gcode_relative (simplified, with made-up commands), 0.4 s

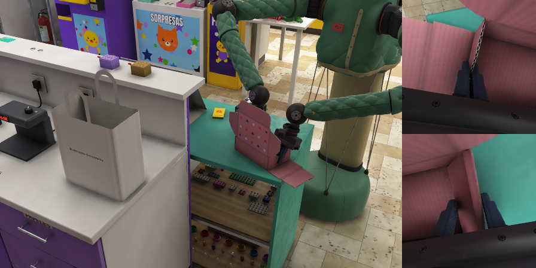R 839 -51 33, 25 0 -97, -14 -99 -4, 40. L 873 132 30, 37 -6 -93, -15 -99 0, 2. Base. Camera 2070 835 996, -61 -59 -53, -69 72 0

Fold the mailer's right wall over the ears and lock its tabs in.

T1 G91 G1 X-1.0 Y-7.4 Z-6.6 A-1.4 B0.2 C-0.1 S27.9
T2 G91 G1 X0.0 Y0.0 Z0.0 A-0.1 B0.0 C0.0 S0.0
